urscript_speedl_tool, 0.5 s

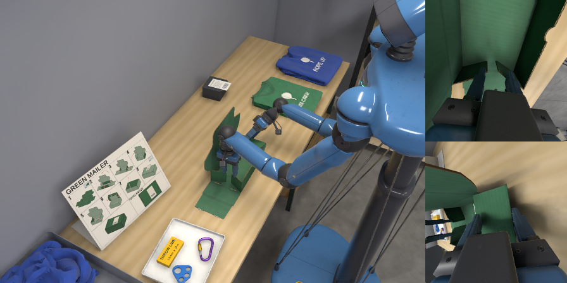R 187 1372 1445, -64 73 -23, 38 57 73, 64. L 88 1367 1215, 10 99 -5, 88 -11 -46, 42. Base. Camera 2230, 0 70 72, 100 -1 0

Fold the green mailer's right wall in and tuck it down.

speedl(in_tool([-0.001, -0.021, 0.002, -0.05, 0.00, -0.03]), a=5) # right
rq_move(81) # right
speedl(in_tool([0.000, 0.000, 0.000, 0.00, 0.00, 0.00]), a=5) # left
rq_move(138) # left
set_base([0.000, 0.000, 0.000])
